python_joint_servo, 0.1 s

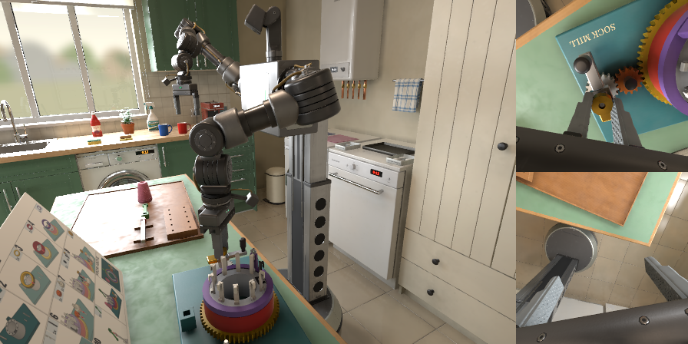R joints -37 146 61 137 -61 31 160, 371 -228 347, 0 0 -100, 50 -87 0, 110. L joints 89 62 -108 94 -72 -2 82, 476 488 78, 0 0 -100, 64 77 0, 25. Torso joints 844. Base. Camera 653 1111 482, -40 -87 -31, -90 43 -4
right.servo_j([-0.649, 2.549, 1.060, 2.387, -1.058, 0.546, 2.787])
right.gripper.move(0.110)
left.servo_j([1.556, 1.079, -1.877, 1.632, -1.256, -0.028, 1.429])
left.gripper.move(0.025)
torso.move(0.844)
base.move(0.000, 0.000, 0.000)

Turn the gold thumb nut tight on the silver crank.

right.servo_j([-0.653, 2.550, 1.059, 2.390, -1.056, 0.538, 2.791])
left.servo_j([1.573, 1.079, -1.913, 1.639, -1.232, -0.025, 0.902])
left.gripper.move(0.020)
torso.move(0.847)
